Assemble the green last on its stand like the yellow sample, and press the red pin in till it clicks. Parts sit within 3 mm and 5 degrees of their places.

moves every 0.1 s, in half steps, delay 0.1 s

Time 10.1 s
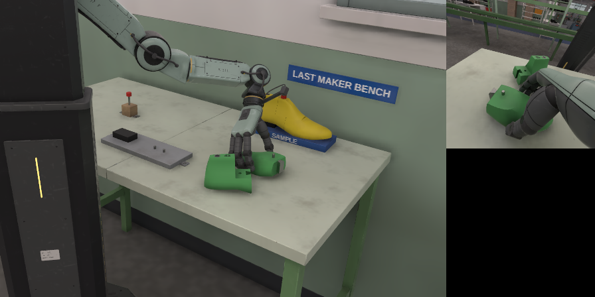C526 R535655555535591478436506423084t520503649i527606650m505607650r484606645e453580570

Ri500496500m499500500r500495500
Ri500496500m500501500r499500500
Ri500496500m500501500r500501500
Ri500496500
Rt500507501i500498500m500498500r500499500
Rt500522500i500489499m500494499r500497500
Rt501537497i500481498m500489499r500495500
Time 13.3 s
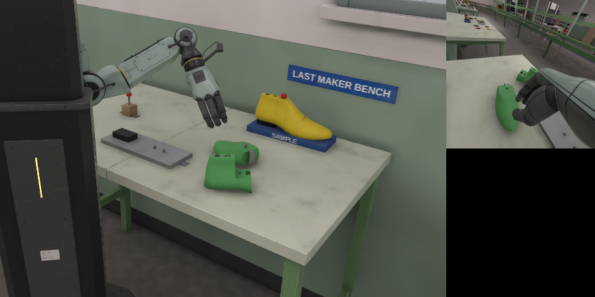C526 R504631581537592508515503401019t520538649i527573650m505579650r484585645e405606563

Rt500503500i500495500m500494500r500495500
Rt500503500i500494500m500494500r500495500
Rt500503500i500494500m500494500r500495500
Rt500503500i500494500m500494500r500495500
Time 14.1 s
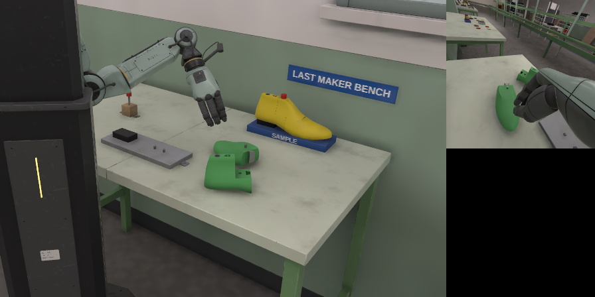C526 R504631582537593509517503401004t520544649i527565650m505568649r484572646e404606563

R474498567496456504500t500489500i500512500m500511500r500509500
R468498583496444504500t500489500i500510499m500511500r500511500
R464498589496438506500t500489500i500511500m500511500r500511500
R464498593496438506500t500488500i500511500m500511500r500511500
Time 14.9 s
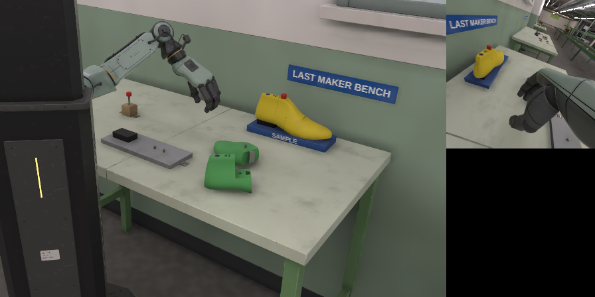C526 R488631621514596525587500451064t520515649i527598650m505598650r484598645e395608561

R462498593500438502500t500489500i500511500m500511500r500511500
R464500593500438502500t500489500i500511500m500511500r500511500
R464500593500438500500t500489500i500511500m500511500r500511500
R462498593500438500500t500488500i500511500m500511500r500511500
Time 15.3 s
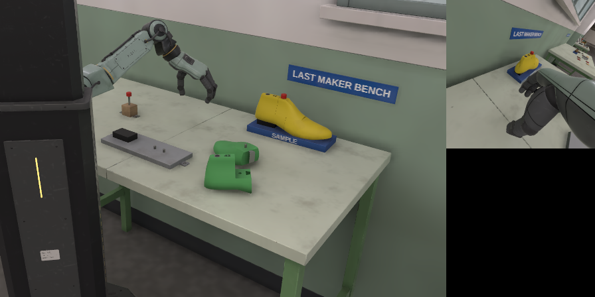C526 R480631639502597526600501491088t520503649i527610650m505610650r484611645e396607563

R463498595498438500500t500489500i500511500m500511500r500510500
R465498595498438498500t500490499i500506500m500511500r500510500
R465498597498438498500i500506499r500507500
R462498595496438496500i500503499
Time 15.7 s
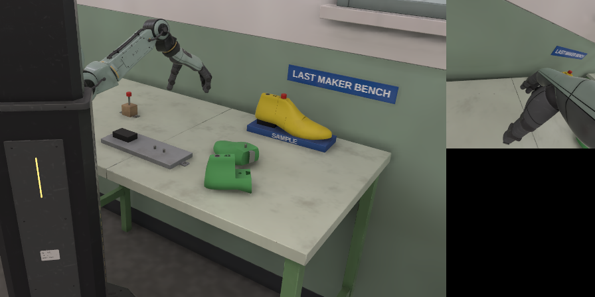C526 R471631660492597521593500537115t519489648i527622650m505624650r484624646e400606570

R464498591496440496500
R466498583498446496500
R476498563500460496500
R483498540500474498500
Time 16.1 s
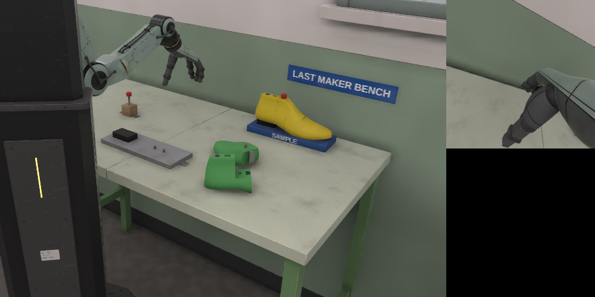C526 R463631679488598513569499573115t519487647i527623650m505626650r484626646e406602580

R493498520502488500500
hold
hold
hold
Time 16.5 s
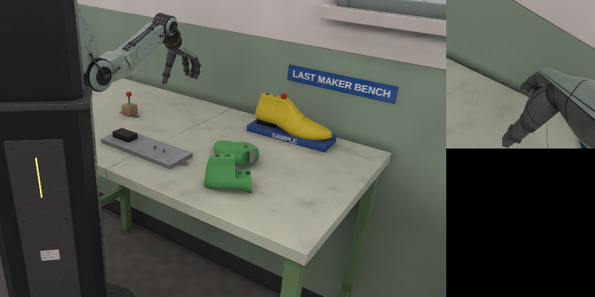C526 R462630682487598512562499578115t519487647i527623650m505626650r484626646e407601582

hold
B495500496
B486500488
B475501479
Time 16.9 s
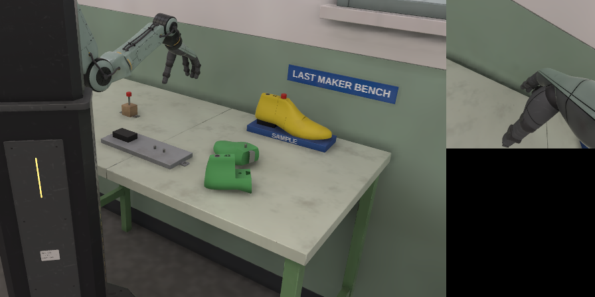C526 R462631681487598512563499578115t519487647i527623650m505626650r484626646e408601579

B466501469
R504496492 B458502463
B452502458
B447503455
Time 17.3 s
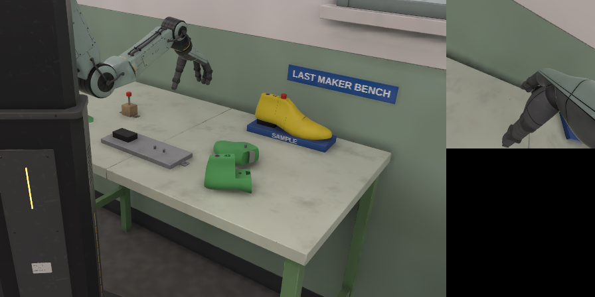C526 R481631653489598513571499570115t519487647i527623650m505626650r484626646e415601559

R500498498 B444503453
B441503453
R500498498 B441503453
B444503454
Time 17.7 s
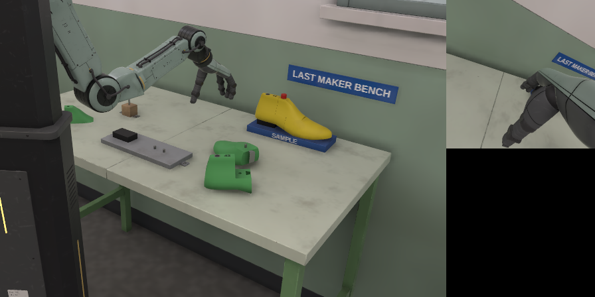C526 R499630618490598515579499561115t519487647i527623650m505626650r484626646e422601529

B448503458
B453502463
B460502470
B468501476
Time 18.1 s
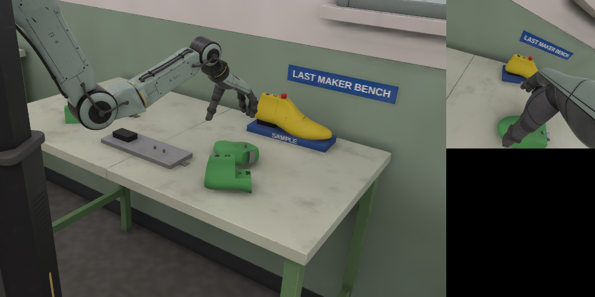C526 R512630580492598516586499550115t519487647i527623650m505626650r484626646e425601504

B477501484
R499502507 B488501491
hold
hold
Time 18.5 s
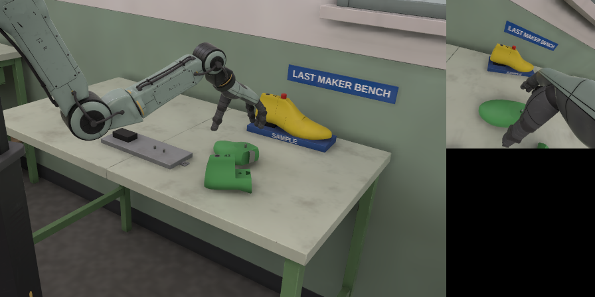C526 R516630567493598517589498546115t519487647i527623650m505626650r484626646e425601497

hold
hold
hold
R504510509495494498500 B500500500
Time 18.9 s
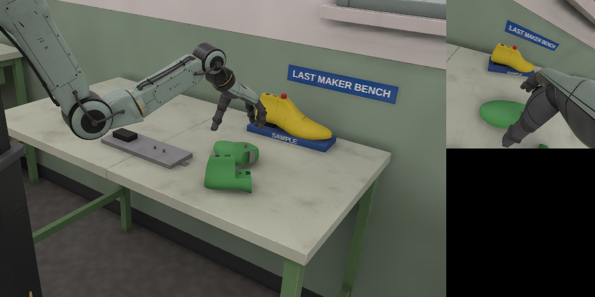C526 R516630567493598516589499546115t519487647i527623650m505626650r484626646e425601497

R508524523489486494500
R509536529482480491500
R507540525480478490500
R504534514485484492500
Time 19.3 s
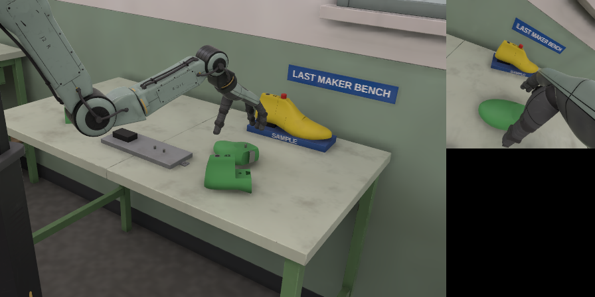C526 R517637572497600505582500557115t519487647i527623650m505626650r484626646e428599501

R500526504493492494500
R500514500498496496500
hold
hold
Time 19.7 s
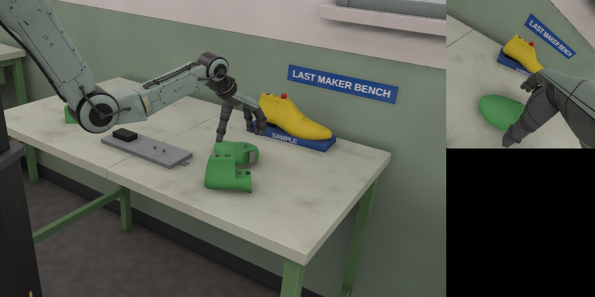C526 R518641573500600500579500562115t519487647i527623650m505626650r484626646e428599502

hold
R498518501
R499538503
R499554503
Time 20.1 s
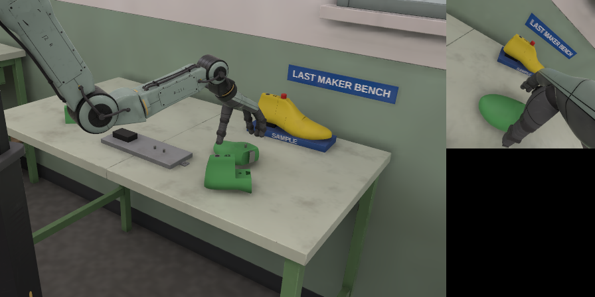C526 R518647573500600500579500562115t519487647i527623650m505626650r484626646e427599502

R500560500
R499552498
R499536498
R500516500
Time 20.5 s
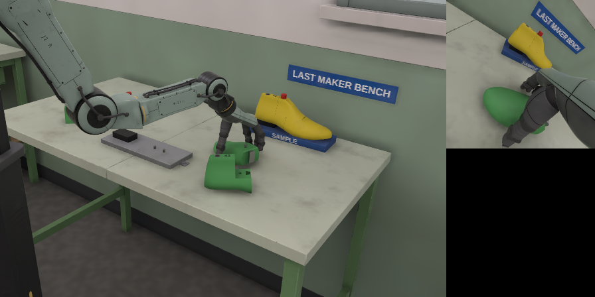C526 R518656573500600500579500562115t519487647i527623650m505626650r484626646e427600501

R500504500
hold
hold
R500500500500502500500t500508501i500498500m500496500r500497500
Rt500509501i500496500m500495500r500495500
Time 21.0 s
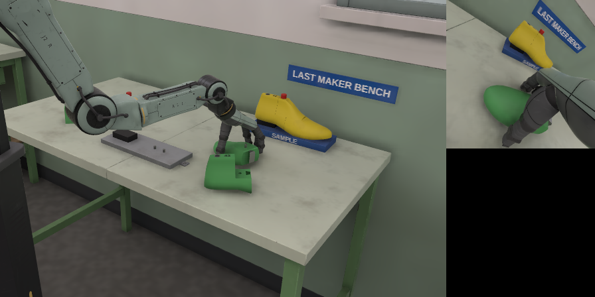C526 R518657573500600500579500561115t520489648i527621650m505625650r484626646e426600501

Rt500508501i500497500m500495500
Rt500506500i500502498m500495500r500495500
Rt500505500i500504498m500495500r500495500
Rt500505500i500505498m500495500r500495500
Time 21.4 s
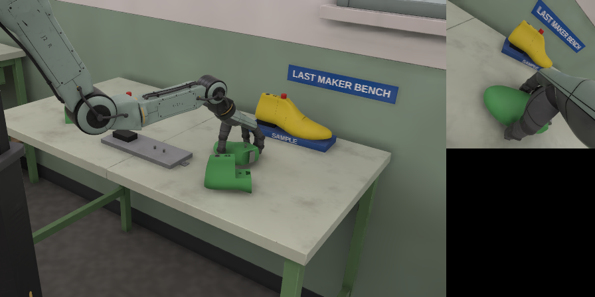C526 R518657573500600500579500561098t520499649i527614652m505618650r484619646e426600501

Rt500505500i501509497m500495500r500495500
Rt500501500m500495500r500495500
Rm500495500r500495500
Ri500507498m500495500r500495500
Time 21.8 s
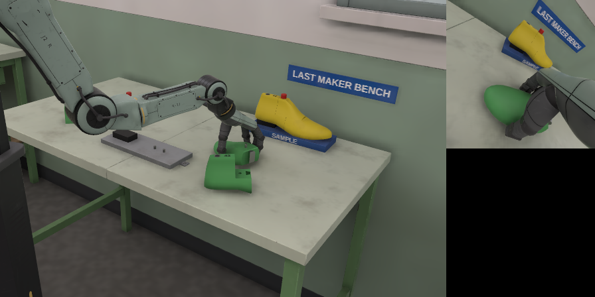C526 R518657573500600500579500561095t520501649i527617651m505612650r484613645e426600501

Rm500495500r500495500
Rm500495500r500495500
Rm500495500r500495500
Rt500501500m500499500r500501500
